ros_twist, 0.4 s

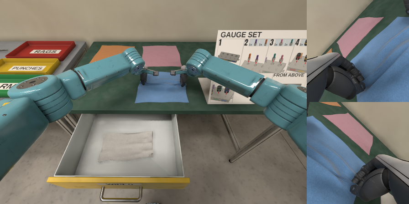R 681 -150 864, 1 1 -100, 100 -8 1, 1, tips 16 41 123, 21 56 124, 4 58 124. L 693 52 864, 2 0 -100, -100 7 -2, 1, tips 16 -43 122, 21 -57 124, 4 -60 124. Base. Head 0 49. Camera 165 0 1311, 66 0 -75, 0 -100 0

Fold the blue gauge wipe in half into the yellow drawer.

right_twist: {linear: {x: -0.002, y: 0.000, z: 0.003}, angular: {x: 0.00, y: 0.00, z: 0.00}}
right_gripper: {position: 0.001}
right_thumb: {thumb_x: 0.006, thumb_y: 0.031, thumb_z: -0.017}
right_index: {index_x: -0.001, index_y: -0.020, index_z: -0.009}
right_middle: {middle_x: 0.002, middle_y: -0.012, middle_z: -0.004}
left_twist: {linear: {x: -0.005, y: 0.000, z: 0.003}, angular: {x: 0.00, y: 0.00, z: 0.00}}
left_gripper: {position: 0.000}
left_thumb: {thumb_x: 0.001, thumb_y: -0.013, thumb_z: -0.007}
left_index: {index_x: -0.001, index_y: 0.010, index_z: -0.006}
left_middle: {middle_x: 0.000, middle_y: 0.004, middle_z: -0.003}
cmd_vel: {linear: {x: 0.000, y: 0.000}, angular: {z: 0.000}}
head: {pan: 0.00, tilt: 0.00}
